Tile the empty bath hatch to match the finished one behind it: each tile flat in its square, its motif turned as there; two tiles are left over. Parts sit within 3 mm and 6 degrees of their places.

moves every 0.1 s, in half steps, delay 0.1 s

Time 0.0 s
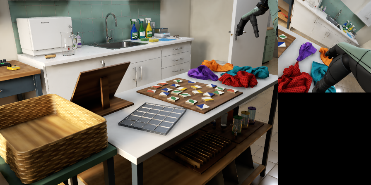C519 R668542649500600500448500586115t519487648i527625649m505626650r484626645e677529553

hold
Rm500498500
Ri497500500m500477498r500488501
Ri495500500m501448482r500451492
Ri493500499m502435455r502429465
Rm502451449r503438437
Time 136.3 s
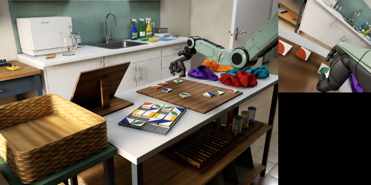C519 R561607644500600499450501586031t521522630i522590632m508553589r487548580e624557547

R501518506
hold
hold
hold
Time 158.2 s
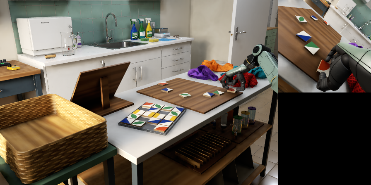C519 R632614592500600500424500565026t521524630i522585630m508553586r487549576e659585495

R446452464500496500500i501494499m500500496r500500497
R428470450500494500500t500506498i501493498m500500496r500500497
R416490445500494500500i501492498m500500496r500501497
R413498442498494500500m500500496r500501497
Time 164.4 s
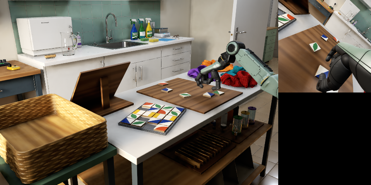C519 R592607576499600499424500566030t521522630i522590632m508552590r487549580e656585492

R505518505
hold
hold
hold
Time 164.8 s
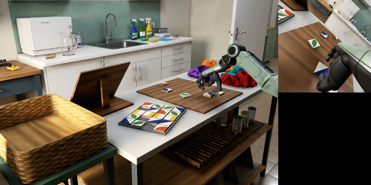C519 R594611578500600500425500566030t521522630i522590632m508552590r487549580e657585491

R500510500
R500520500
R500522498
R500520498
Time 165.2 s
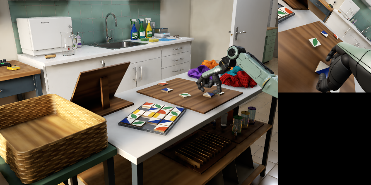C519 R594614578500600500425500566030t521522630i522590632m508552590r487549580e657585490

R500516500
R500512500
hold
hold
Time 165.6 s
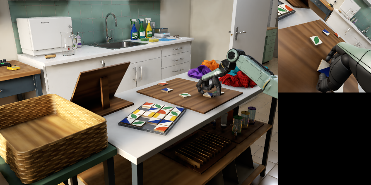C519 R594617578500600500425500566030t521522630i522590632m508552590r487549580e658585489

hold
Rt501503498i501497498
Rt501505498i501496498
Ri501496499
Rt500501500i500495500
Ri500499500
Rt500503499i500498499m500500498r500500499
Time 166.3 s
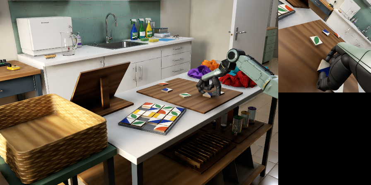C519 R594617578500600500425500566025t522525629i523587630m508552590r487549580e658585489

Rt500505499i500498499m500500496r500500496
Ri501496499
R500492500t501505499m500500496r500500496
R500476500t501506499i501495499m500500496r500500497
R486460495500506500500t501507498i501494498m500500496r500500497
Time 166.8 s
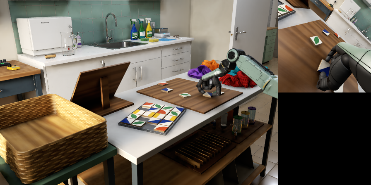C519 R594616578500600500425500566025t522526629i523587630m508552586r487549576e658585489

R463450485500520500500m500500496r500500497
R442458474500528500500m500500496r500501497
R427478465500532500500
R420494462500532500500m500500497r500501497
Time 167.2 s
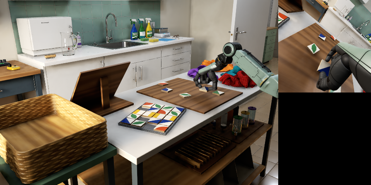C519 R587607575500600500434500576025t522526629i523587630m508552580r487549572e656585491

R416498461500532500500
R416498461498534500500m500501498r500501497
R415500460498534500500
R415500460500534502500
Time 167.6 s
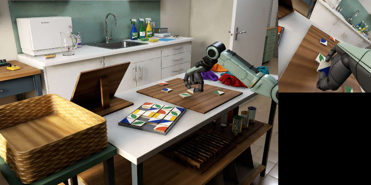C519 R568606566500600500456500590025t522526629i523587630m508552577r487550569e648584495

R415500460500534502500m500501499r500501499
R416500461498534500500
R414498460498534500500
R415498460500532500500
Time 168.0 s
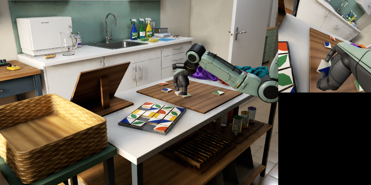C519 R549606557500600500482500598025t522526629i523587630m508554576r487551567e633581497

R416500461500532500500
R416500461500534500500
R418498461498534500500
R422498462498530500500
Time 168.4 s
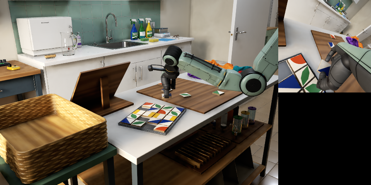C519 R530606549500600501509499600025t522526629i523587630m508554576r487552567e612573498

R430498466500528500500
R435498471500526502500
R444502475499522502500
R456510480498518500500
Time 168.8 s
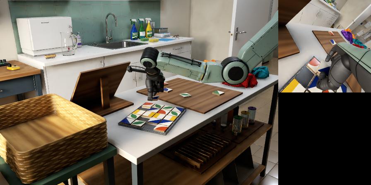C519 R514606541500600501531499595025t522526629i523587630m508554576r487552567e593560497

R463514483498516500500
R467514484500514500500
R479522489500510502500
R491528496
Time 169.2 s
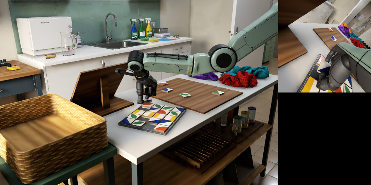C519 R505609537501600500544500590025t522526629i523587630m508554576r487552567e580547496

R498518499
R500502500500500500500
hold
hold
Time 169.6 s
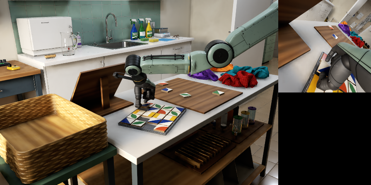C519 R504613536500600500546500589025t522526629i523587630m508554576r487552567e578544496

R502504500501500504500
R501506498504500507500
R501508498504500509500
R501508498504500507500
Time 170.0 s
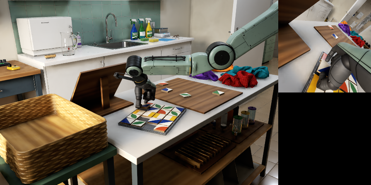C519 R504614536497600502546500589025t522526629i523587630m508554576r487552567e580546496

R502508500504500507500
R502508500503500505500
R502508500
R500506500
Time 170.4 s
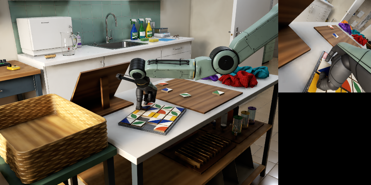C519 R504616536492600504546500589025t522526629i523587630m508554576r487552567e583550495

R500504500
hold
hold
R500500502t500505499i500495499
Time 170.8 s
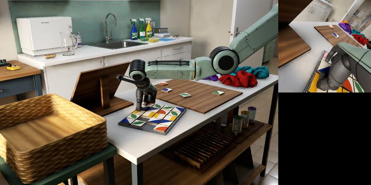C519 R504617536492600505546500589025t522526629i523587630m508554576r487552567e583550494

R500502502t500502500i500498500
R500500500t500499500i500501500
hold
R500494500t500498500i500502500
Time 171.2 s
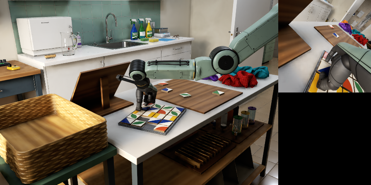C519 R504617536492600505546500589026t522526629i523587631m508554576r487552567e583550495

R502486500t500497500i500503500m500499503r500499503
R502472501t499497501i499503501m500498508r500497507
R502462508500496500500m500498509r500497508
R508460525500484500500m500499508r500498508
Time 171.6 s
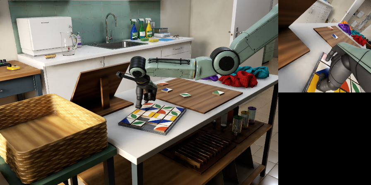C519 R504612536492600505545500589029t522523630i522590631m508552581r487549572e583551494

R515466544500472498500m500500506r500500506
R519478557499468496500m500501504
R521490565499466496500r500500502
R521498565500466498500r500500501
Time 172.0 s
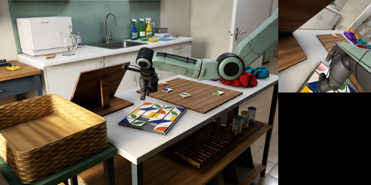C519 R507606546493600502526500597030t521522630i522591632m508552589r487549579e590557498

R521500565500466498500m500500501
R521500565500466498500
R521500565500466498500
R521500565501464498500
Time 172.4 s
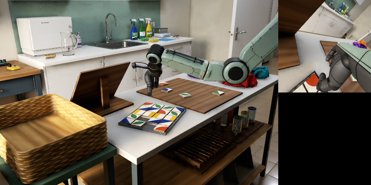C519 R512606561495600499499500600030t521522630i522591632m508552590r487548579e599564504

R521500565502464500500
R521500565502466500500
R521500565501468498500
R521500565501466498500
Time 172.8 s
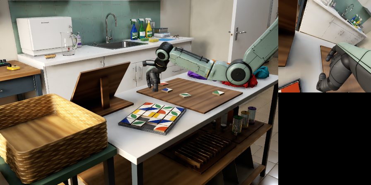C519 R516606575497600499472500596030t521522630i522591632m508552590r487549579e606567511

R521500565502466500500
R521500565502466500500
R521498565501468498500
R525498574502476500500
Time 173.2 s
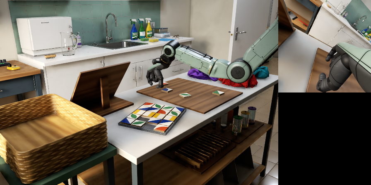C519 R520606588499600500450500587030t521522630i522591632m508552590r487549579e610567518

R527500584500486500500
R529500592
R530498595
R532500595
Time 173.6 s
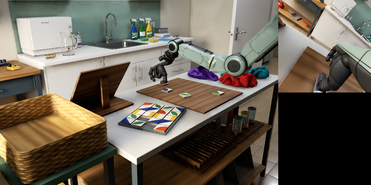C519 R527606609501600499439501580030t521522630i522591632m508552590r487549579e611562529

R532500593
R528504588
R526510578
R517520551502500501500
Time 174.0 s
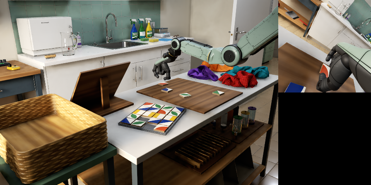C519 R534607630501600499440501580030t521522630i522591632m508552590r487549579e611554542

R508526523
R503520505
R500506500
hold
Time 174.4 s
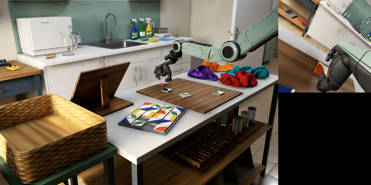C519 R536611635500600500439500580030t521522630i522591632m508552590r487549579e612550547

hold
R500510498
R500520498
R500524500
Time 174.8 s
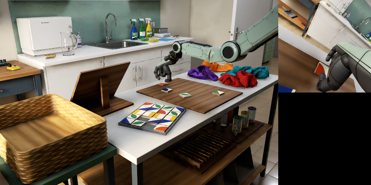C519 R536612635500600500439500580030t521522630i522591632m508552590r487549579e612551546

R500520500
R500514500
R500510500
R500504500
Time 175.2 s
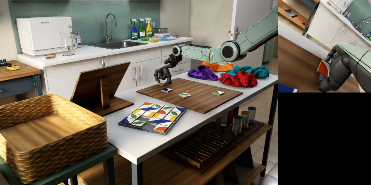C519 R536617635500600500440500580030t521522630i522591632m508552590r487549579e611550547

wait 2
Rt501503499i501497499
Rt501504499i501495499
hold
Rt500498500i500496499
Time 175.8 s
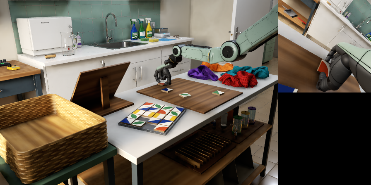C519 R536617635500600500440500580026t522525629i523587631m508552590r487549579e611550547

Rt500498500i500499499
Rt500501500i500497499m500500498r500500499
Rm500500496r500500497
Rt500503499i500497499r500500496
R500490500t500504498i500495499m500500496
R500474498i501495499m500500496r500500497
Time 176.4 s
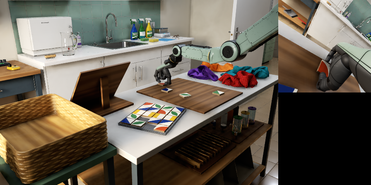C519 R536617635500600500440500580026t522524630i522585630m508553586r487549577e611550547

R496458484500492500500t500504498i501494499m500500496r500500497
R492452461500478500500t500504498i501493498m500500496r500500497
R487460439500468500500t500505498m500500496r500501497
R481480424498464499500i501492497r500501497
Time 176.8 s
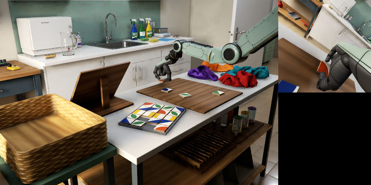C519 R535610632500600500436499577025t522525629i522586631m508553582r487549574e613553544

R479494417498462499500m500500497r500501497
R478500415498462500500
R480502414498462500500m500501498r500501498
R480500414498462500500
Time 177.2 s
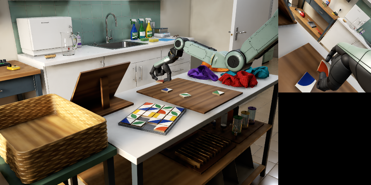C519 R530606613500600501415499553025t522525629i522586631m508553578r487550570e615560537

R478500413498462499500
R478502415498462499500m500501499r500501499
R478500415498462500500
R480500414498462500500
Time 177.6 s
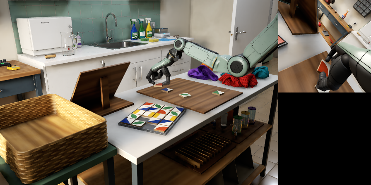C519 R526606594500600501404500527026t522525629i522586631m508554577r487551568e616564530

R480500414498462500500
R480500414498462499500
R478500413498462499500
R478500413498462500500
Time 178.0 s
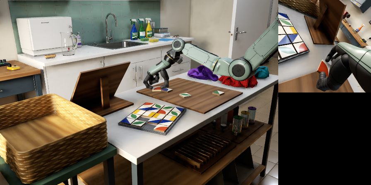C519 R522606575500600501400500498026t522525629i522586631m508554576r487551568e615567525

R478500415498462500500
R478500415498462500500
R478500415498462500500
R479500417498464500500
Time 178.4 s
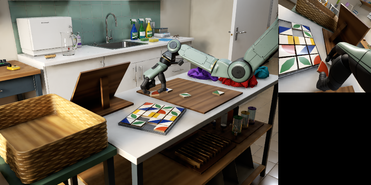C519 R517606558500600501404500473026t522525629i522586631m508554576r487551568e612567520

R481498416498464499500
R480498414498462499500
R478500415498462500500
R480500414498464500500
